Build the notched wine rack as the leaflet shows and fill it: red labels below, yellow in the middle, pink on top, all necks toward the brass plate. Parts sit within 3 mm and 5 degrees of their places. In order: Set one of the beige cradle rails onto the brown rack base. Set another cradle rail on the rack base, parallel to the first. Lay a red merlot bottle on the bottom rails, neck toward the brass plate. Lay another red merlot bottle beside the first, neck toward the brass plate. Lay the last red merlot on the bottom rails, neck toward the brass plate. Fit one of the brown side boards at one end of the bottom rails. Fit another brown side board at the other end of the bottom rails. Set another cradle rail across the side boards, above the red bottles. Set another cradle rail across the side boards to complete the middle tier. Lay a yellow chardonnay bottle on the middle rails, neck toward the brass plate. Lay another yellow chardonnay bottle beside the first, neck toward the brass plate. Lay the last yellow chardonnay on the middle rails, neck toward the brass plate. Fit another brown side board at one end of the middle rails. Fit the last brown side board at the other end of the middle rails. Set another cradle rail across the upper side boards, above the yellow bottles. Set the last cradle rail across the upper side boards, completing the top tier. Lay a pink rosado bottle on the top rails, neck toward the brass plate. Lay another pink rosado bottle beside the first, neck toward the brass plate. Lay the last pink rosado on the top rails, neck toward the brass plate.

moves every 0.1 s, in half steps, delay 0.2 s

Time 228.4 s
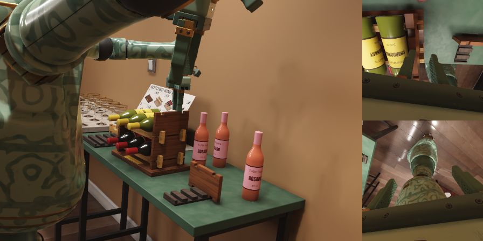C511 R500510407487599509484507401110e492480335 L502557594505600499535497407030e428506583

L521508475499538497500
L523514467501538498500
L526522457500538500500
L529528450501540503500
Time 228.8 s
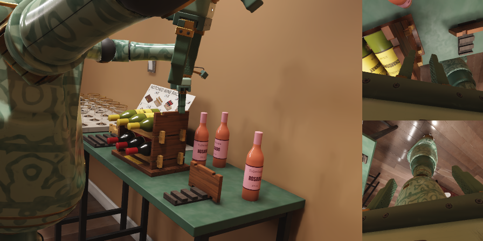C511 R500510407487599509484507401110e492480335 L506559589506600497508496400030e431508582

L530532448501538503500
L532534444503538504500
L530534444504538502500
L530534444504540502500
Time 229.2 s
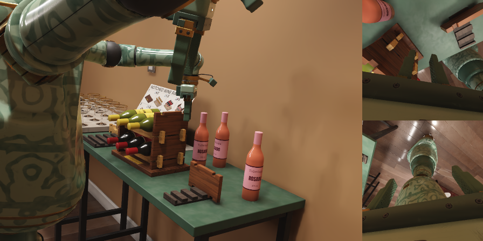C511 R500510407487599509484507401110e492480335 L512564581504600496483497402030e437511579

L532534444502540501500
L532534444501538503500
L532534444504538502500
L531536442504538502500
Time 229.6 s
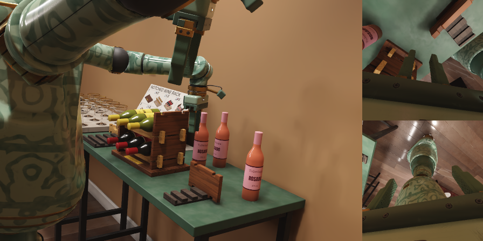C511 R500510407487599509484507401110e492480335 L519572567502600498453499412030e447517573

L530540439502538501500
L528544438500538500500
L525544441501534498500
L521538448499528497500
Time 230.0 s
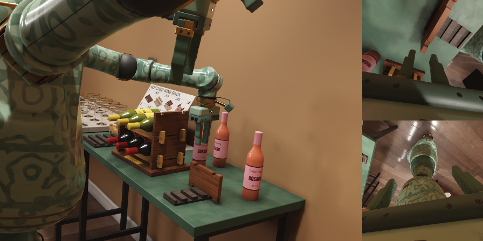C511 R500510407487599509484507401110e492480335 L526581555500600499431499428030e455522565

L514528462498518499500
L507518477498512499500
L502510487
hold
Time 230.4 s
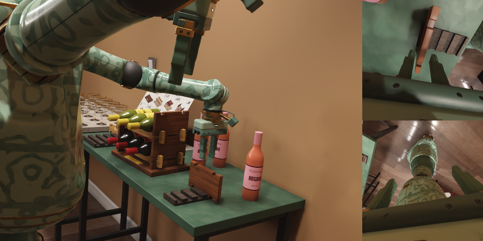C511 R500510407487599509484507401110e492480335 L530588546500600499419500441030e459526560

hold
L499498502
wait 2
L500506500
L500514500
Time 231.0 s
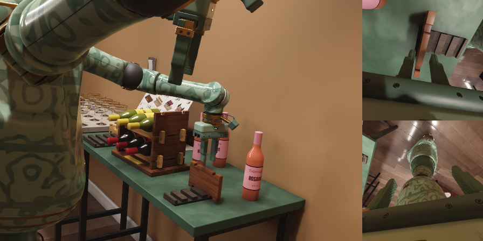C511 R500510407487599509484507401110e492480335 L530589545501600498418500443030e459526560

L500530500
L500540500
L498548499
L498544499501500498500
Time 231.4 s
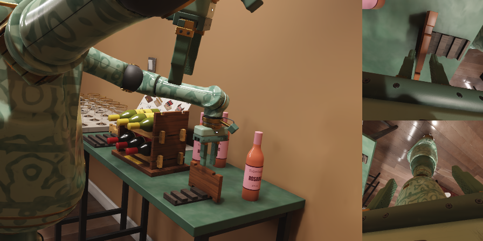C511 R500510407487599509484507401110e492480335 L530594545501600498418500443030e459529558

L498536499
L500522500
L500510500
hold
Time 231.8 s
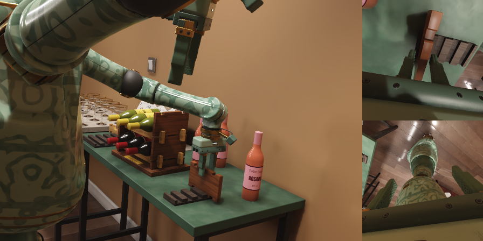C511 R500510407487599509484507401110e492480335 L530602545501600499418500443030e459533556

hold
L498498499500500500470
hold
hold
hold
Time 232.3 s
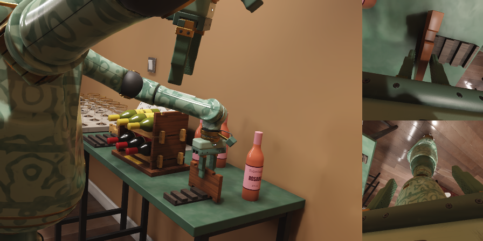C511 R500510407487599509484507401110e492480335 L530602545501600499418500443014e459533556

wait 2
L500488500
L500476500
L500454500
L500438500
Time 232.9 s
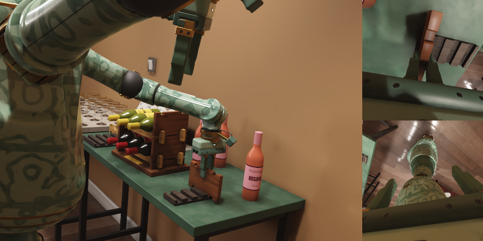C511 R500510407487599509484507401110e492480335 L530601545501600499418500443014e459532557

L500428500e500460522
L498432499
L499446502
L500464500
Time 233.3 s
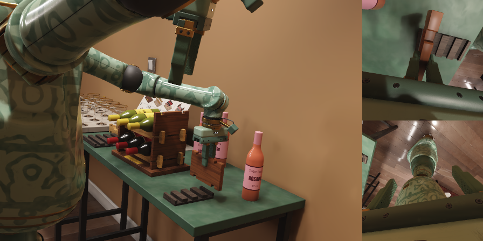C511 R500510407487599509484507401110e492480335 L530589544502600499418501443014e459525561

L500482500
hold
hold
hold
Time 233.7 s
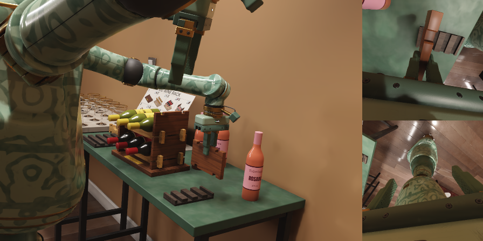C511 R500510407487599509484507401110e492480335 L530582545501600499418500443014e459523561

L495492502500502500500
L489482508501506498500
L480466517502514496500
L472452524502520496500
L464438531504524496500
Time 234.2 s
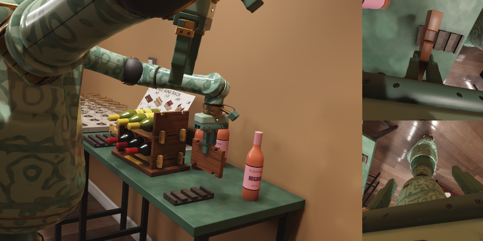C511 R500510407487599509484507401110e492480335 L529580546502600499416501445014e456521564

L459430538504528496500
L455424540504532496500
L454422540504532496500
L454422540504532493500
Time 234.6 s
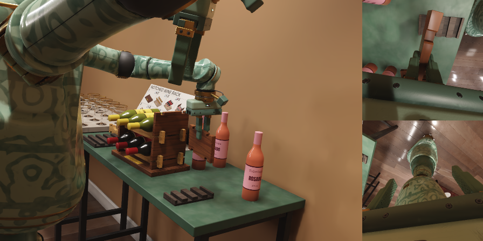C511 R500510407487599509484507401110e492480335 L521567553506600502408507462014e447515573

L454422540504532493500
L455422540504532493500
L456424539503532495500
L462432532501528494500
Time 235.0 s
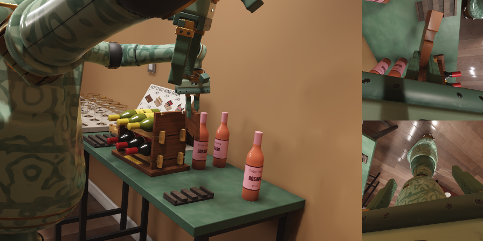C511 R500510407486599509484507401110e492480335 L512551561513599503402513484014e435509580

L467444526501524494500
L477460520500516496500
L488476512501510498500
L495488506
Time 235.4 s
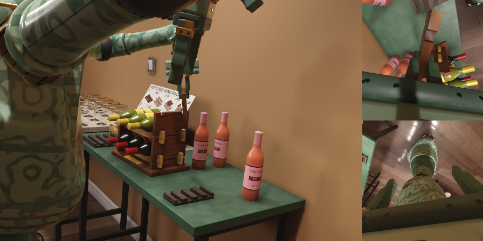C511 R500510407487599509484507401110e492480335 L504539568518598502402518503014e426505584

L497496501500502500500
L498498499
hold
hold
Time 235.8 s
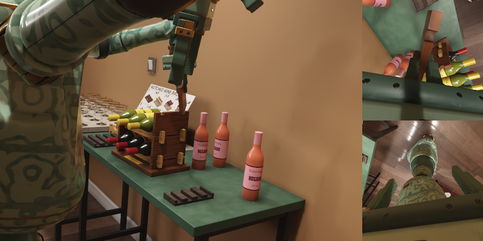C511 R500510407487599509484507401110e492480335 L503537569518598502402518507014e426504584

B500503499
B499509496
B498517493
B497523490
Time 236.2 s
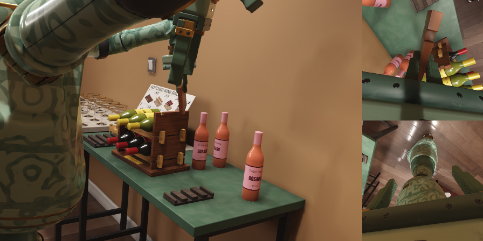C511 R500510407487599509484507402110e491480336 L503536569518598502402518507014e426504585

B496529488
B496535485
B496541483
B495545481
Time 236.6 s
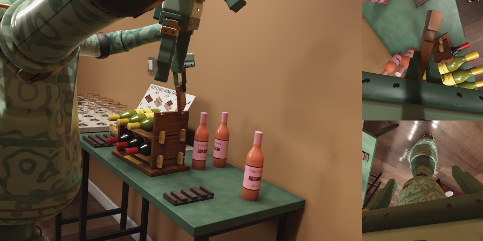C511 R493510415487599509481507402110e482480344 L502537577518598501402518510014e425504595

B494549479
B494552478
B495554477
B495555477
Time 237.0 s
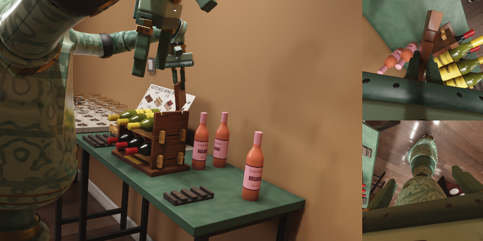C511 R482510429488599510475507403110e468480358 L501537589518598500403518516014e425504612

B494555477
B494554477
B494553478
B494550479
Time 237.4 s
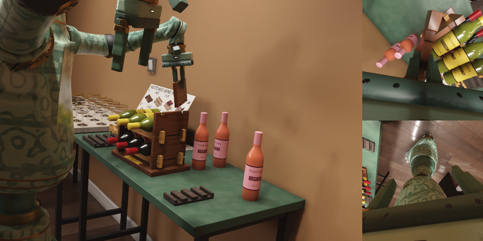C511 R471510445488599511468506405110e452480376 L501537604518598499404518522014e427504632

B495547480
B496543481
B496539484
B496533486
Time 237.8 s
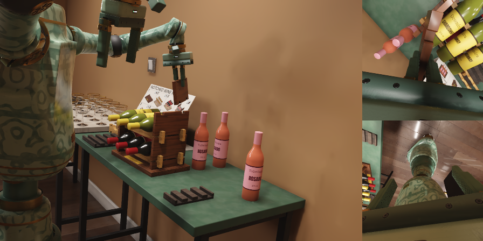C511 R464510459489599511464506407110e442480388 L501537616518598498406518527014e429504645

B496527489
B497520491
B498514494
hold
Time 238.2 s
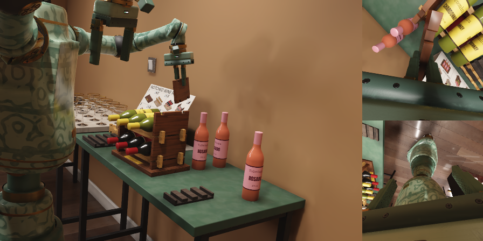C511 R458510469489599512460506409110e432480401 L502537625518598497407518531014e431504659

hold
hold
hold
hold
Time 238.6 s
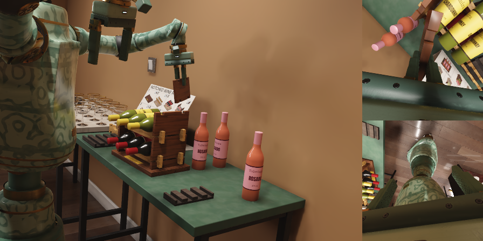C511 R457510470489599512459507409110e431480403 L502537625518598497407518532014e431504660

hold
hold
hold
L489500504500502500500
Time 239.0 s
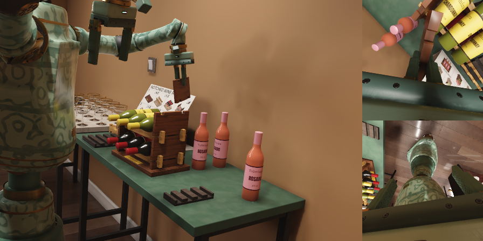C511 R457510470489599512459507409110e431480403 L502537625518598497407518532014e431504660

L476502508499506502500
L454506517499514506500
L434510525498520508500
L414516533499526511500
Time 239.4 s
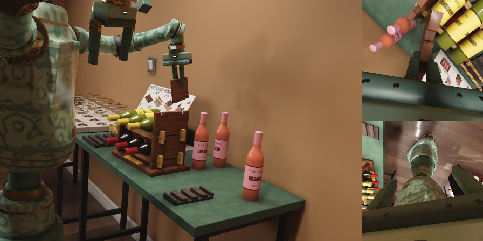C511 R457510470489599512459507409110e431480403 L497537627516599496408517536014e427505662

L399520542501530512500
L393528545503534513500
L394534543504534511500
L401542542505534509500
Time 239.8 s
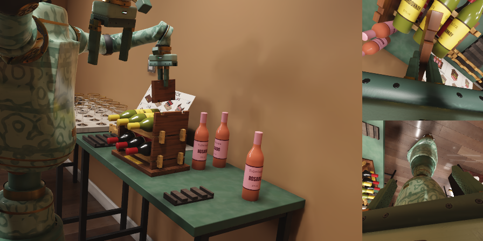C511 R457510470489599512459507409110e431480403 L478542635508599495417510555014e410504669

L410548542505534507500
L426550537506528505500
L444544528505522503500
L465532516504514502500
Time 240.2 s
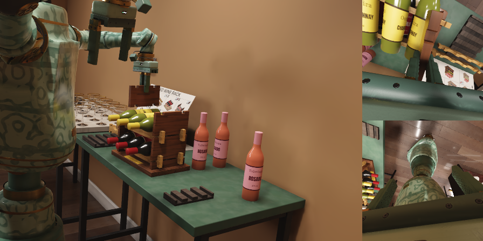C511 R457510470489599512459507409110e431480403 L460552644503600497431504572014e391500671

L483520507502506501500
L495510502
hold
hold
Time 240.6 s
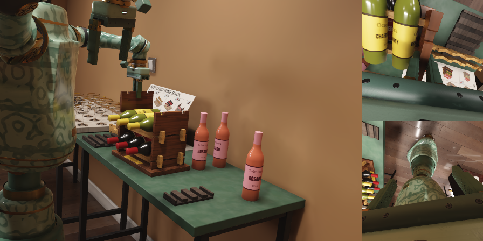C511 R457510470489599512459507409110e431480403 L455557646502600499436502577014e386498670

hold
L500500500
L500504500503500499500
L500508500
L500510500503500499500
L500512500
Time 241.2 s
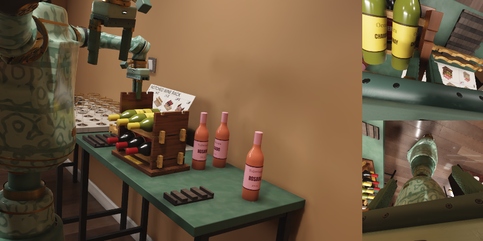C511 R457510470489599512459507409110e431480403 L456558646502600500436501577014e386499670

L500512500
L500510500
L500508500
L498510499
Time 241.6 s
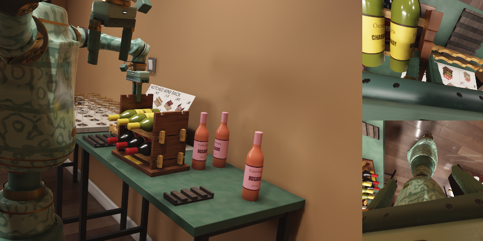C511 R457510470489599512459507409110e431480403 L456561646502600501436501577014e387499670

L498510499
L498512499
L500512500
L500510500
